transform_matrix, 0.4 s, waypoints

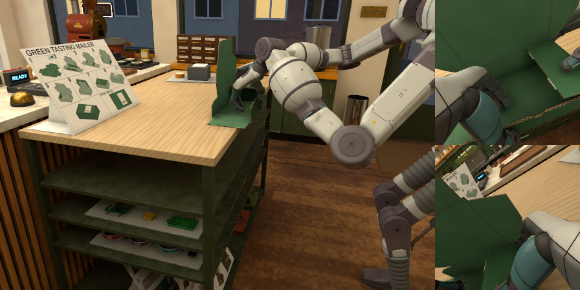R 779 -96 935, 6 87 -48, 96 -19 -21, 98, tips 24 -2 153, 30 118 154, 6 115 155. L 699 59 889, -18 -25 -95, -98 -2 19, 51, tips 21 -20 153, 30 -91 155, 7 -91 152. Base. Camera 469 1294 1240, 26 -88 -39, -96 -29 1
right matrix: 0.275 0.959 0.065 0.779 0.448 -0.187 0.874 -0.096 0.851 -0.211 -0.481 0.935; gripper: 0.098; thumb: 0.024 -0.002 0.153; index: 0.030 0.118 0.154; middle: 0.006 0.115 0.155
left matrix: 0.063 -0.981 -0.183 0.699 -0.968 -0.015 -0.252 0.059 0.244 0.193 -0.950 0.889; gripper: 0.051; thumb: 0.021 -0.020 0.153; index: 0.030 -0.091 0.155; middle: 0.007 -0.091 0.152
base: 0.000 0.000 0.000

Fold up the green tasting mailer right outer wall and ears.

right matrix: 0.442 0.850 0.286 0.788 0.325 -0.449 0.833 -0.110 0.836 -0.276 -0.474 0.929; gripper: 0.071; thumb: 0.022 0.019 0.154; index: 0.030 0.103 0.155; middle: 0.006 0.107 0.155
left matrix: 0.069 -0.979 -0.194 0.697 -0.966 -0.017 -0.259 0.058 0.250 0.205 -0.946 0.881; gripper: 0.050; thumb: 0.022 -0.021 0.153; index: 0.030 -0.089 0.155; middle: 0.006 -0.094 0.155
